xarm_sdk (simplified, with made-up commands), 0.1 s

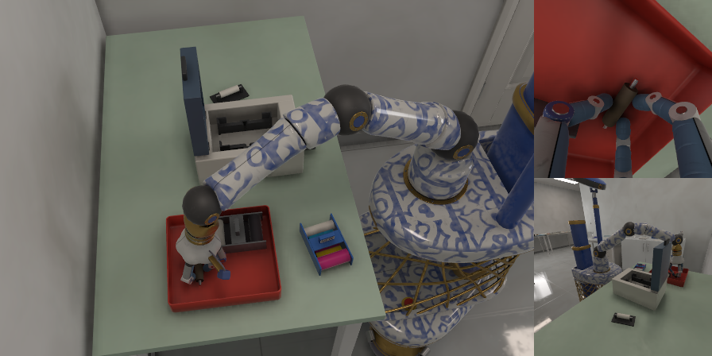R 681 131 23, 16 -2 -99, 98 -7 16, 27, tips 0 -23 146, 18 11 146, -18 11 146. Base. Camera 625 703 1137, -11 -57 -82, -98 21 -2
arm.set_servo_cartesian([680.7, 131.1, 22.5, 170.6, 0.3, 85.9])
arm.set_gripper_position(164)
arm.move_thumb(0.0, -22.6, 146.3)
arm.move_index(18.2, 11.0, 145.9)
arm.move_middle(-18.3, 11.0, 146.2)
base.move(0.0, 0.0, 0.0)

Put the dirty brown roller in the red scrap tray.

arm.set_servo_cartesian([680.8, 131.1, 28.9, 170.6, 0.3, 85.9])
arm.set_gripper_position(210)
arm.move_thumb(0.0, -24.5, 146.3)
arm.move_index(22.0, 11.9, 146.9)
arm.move_middle(-22.1, 11.9, 147.2)
base.move(-0.1, 0.1, 0.0)
